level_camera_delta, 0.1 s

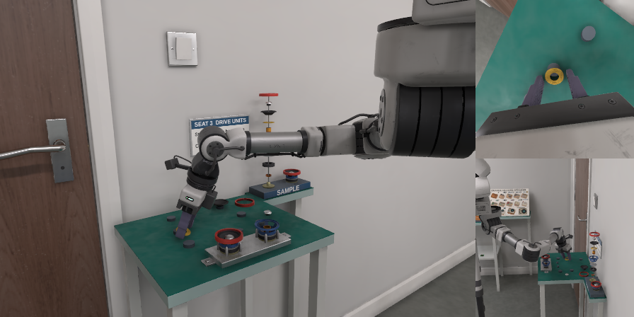R -133 338 757, -35 93 12, 20 -6 98, 45. Base. Camera 354, 0 22 98, 100 2 0

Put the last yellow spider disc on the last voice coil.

R500500500500500500488 B500500500
